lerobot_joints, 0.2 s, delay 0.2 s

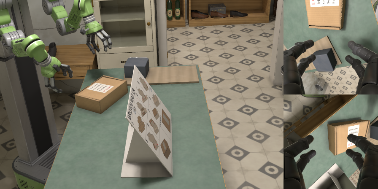R joints 26 -10 83 37 105 -165 -26, 484 -274 180, 2 47 -88, 4 88 47, 70, tips 19 -43 147, 18 43 147, -18 43 147, -18 -43 146. L joints -24 -22 67 88 55 -151 79, 469 61 209, 34 -1 -94, -94 4 -34, 70, tips 18 43 146, 18 -43 147, -18 -43 147, -18 43 147. Torso joints 789. Base. Camera 1616 -1396 949, -47 74 -49, 86 50 -6
{"right_j1.pos": 26.1, "right_j2.pos": -9.8, "right_j3.pos": 82.6, "right_j4.pos": 36.7, "right_j5.pos": 104.8, "right_j6.pos": -165.1, "right_j7.pos": -26.0, "right_grip.pos": 56, "right_thumb_x.pos": 18.7, "right_thumb_y.pos": -43.2, "right_thumb_z.pos": 146.6, "right_index_x.pos": 18.4, "right_index_y.pos": 43.0, "right_index_z.pos": 146.9, "right_middle_x.pos": -18.4, "right_middle_y.pos": 43.2, "right_middle_z.pos": 147.1, "right_ring_x.pos": -18.4, "right_ring_y.pos": -43.0, "right_ring_z.pos": 146.5, "left_j1.pos": -23.7, "left_j2.pos": -21.9, "left_j3.pos": 66.5, "left_j4.pos": 88.4, "left_j5.pos": 55.0, "left_j6.pos": -151.1, "left_j7.pos": 79.5, "left_grip.pos": 55, "left_thumb_x.pos": 18.4, "left_thumb_y.pos": 42.8, "left_thumb_z.pos": 146.3, "left_index_x.pos": 18.4, "left_index_y.pos": -43.1, "left_index_z.pos": 146.6, "left_middle_x.pos": -18.4, "left_middle_y.pos": -42.8, "left_middle_z.pos": 146.8, "left_ring_x.pos": -18.4, "left_ring_y.pos": 42.8, "left_ring_z.pos": 146.6, "t1.pos": 789.1, "forward.pos": 0.0, "left.pos": 0.0, "turn_left.pos": 0.0}

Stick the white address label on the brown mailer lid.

{"done": true}
